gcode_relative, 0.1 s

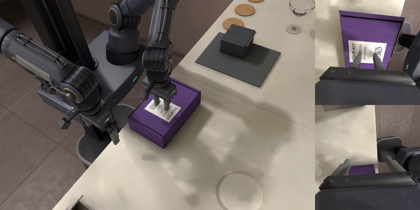R 352 -293 182, 0 0 -100, -100 6 0, 110. L 415 -61 95, 0 -1 -100, -100 5 0, 34. Base. Camera 833 -559 940, -40 46 -79, 82 56 -10

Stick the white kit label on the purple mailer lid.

T2 G91 G1 X-9.6 Y0.8 Z-1.9
